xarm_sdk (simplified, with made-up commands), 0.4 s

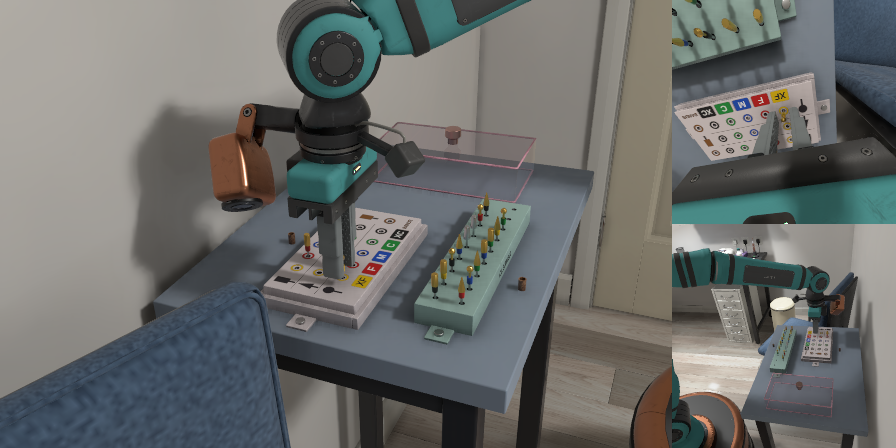R 451 553 45, 0 0 -100, -32 95 0, 18. Camera -24 1024 442, 63 -62 -47, -72 -69 -5
arm.set_servo_cartesian([451.0, 553.3, 44.9, -179.9, -0.2, -161.2])
arm.set_gripper_position(136)

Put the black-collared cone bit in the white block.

arm.set_servo_cartesian([448.4, 537.2, 80.4, -180.0, -0.1, -161.2])
